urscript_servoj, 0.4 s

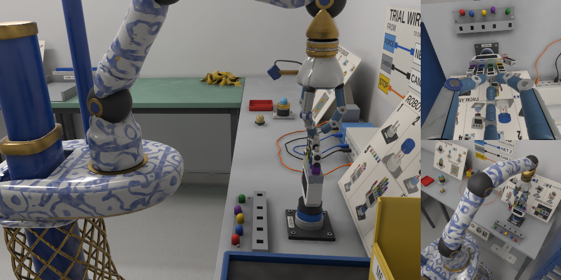R joints 26 29 11 76 -3 76 -68, 548 -157 1043, 0 3 -100, 61 79 3, 20, tips 0 -18 146, 15 9 147, -15 9 146. Torso joints 500. Base. Camera 378 -903 1311, -7 93 -37, 100 6 -4
servoj([0.4486, 0.4993, 0.1835, 1.3294, -0.0566, 1.3248, -1.1918])
rq_move(219)
set_thumb([0.000, -0.018, 0.146])
set_index([0.015, 0.009, 0.147])
set_middle([-0.015, 0.009, 0.146])
set_torso([0.500])
set_base([0.000, 0.000, 0.0000])

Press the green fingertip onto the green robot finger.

servoj([0.4547, 0.4299, 0.1747, 1.3761, -0.0425, 1.3447, -1.1513])
rq_move(209)
set_thumb([0.000, -0.021, 0.146])
set_index([0.018, 0.010, 0.147])
set_middle([-0.018, 0.011, 0.147])
